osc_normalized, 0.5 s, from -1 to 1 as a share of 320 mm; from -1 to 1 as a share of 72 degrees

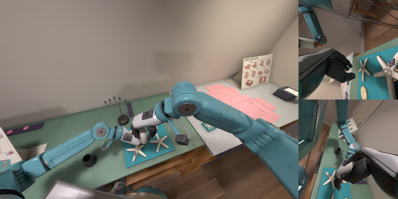R 300 67 282, -5 2 -100, 1 100 2, 21, tips 15 27 124, 21 63 126, 4 62 124. L 362 89 118, 50 -38 -78, 28 92 -27, 18, tips 15 -30 125, 21 -63 125, 4 -63 125. Base. Head 10 44. Camera 129 14 647, 71 13 -70, 18 -98 0

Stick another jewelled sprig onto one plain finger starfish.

[0.043, 0.030, -0.122, 0.001, 0.001, -0.104, 0.88, 0.000, 0.000, 0.000, 0.000, 0.000, 0.000, 0.000, 0.000, 0.000, 0.205, 0.125, 0.180, -0.061, -0.423, 0.151, 0.62, 0.000, 0.000, 0.000, 0.000, 0.000, 0.000, 0.000, 0.000, 0.000, 0.000, 0.000, 0.000, 0.000, 0.000]
